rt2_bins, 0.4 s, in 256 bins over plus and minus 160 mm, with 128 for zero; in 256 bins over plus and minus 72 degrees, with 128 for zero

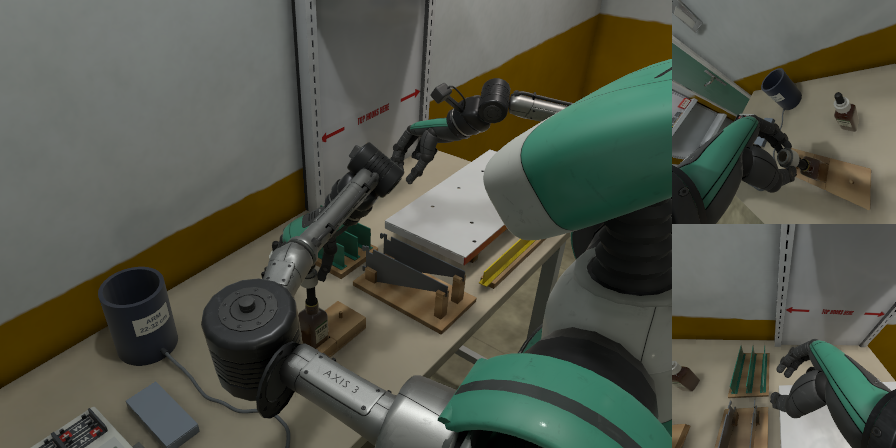R 505 -375 208, 24 44 -87, 88 -48 0, 30, tips 15 24 125, 24 69 125, 7 69 125, -10 40 66, -21 39 59. L 494 -52 173, 0 1 -100, -81 -59 0, 24, tips 15 -28 125, 24 -67 125, 7 -67 125, -10 -41 61, -21 -40 55. Base. Camera 13 514 767, 50 -66 -56, -81 -58 -3

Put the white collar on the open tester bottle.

0 128 128 128 128 128 128 174 128 128 128 128 128 128 128 128 128 128 128 128 128 128 128 127 127 112 129 128 128 230 128 128 128 128 128 128 128 128 128 128 128 128 128 128 128 128 128 128
